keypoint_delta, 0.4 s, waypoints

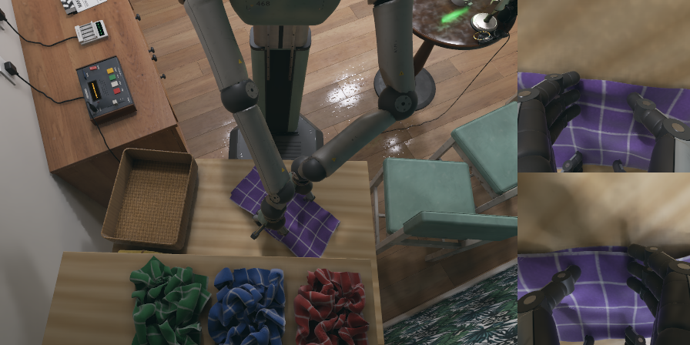R 13 1247 305, -2 100 1, -78 -2 62, 56, tips 0 -37 145, 23 36 146, 0 36 147, -23 36 147. L 109 1244 426, -1 100 1, 78 1 -63, 57, tips 0 38 145, 23 -36 147, 0 -37 147, -23 -36 146. Base. Camera 2008, -2 93 38, 100 3 0

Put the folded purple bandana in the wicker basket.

R501506500504500497497500502t500501499i500500500m500500500r500500500 L500507501503500496496500501t500501500i500499500m500500501r500499501 B500500500
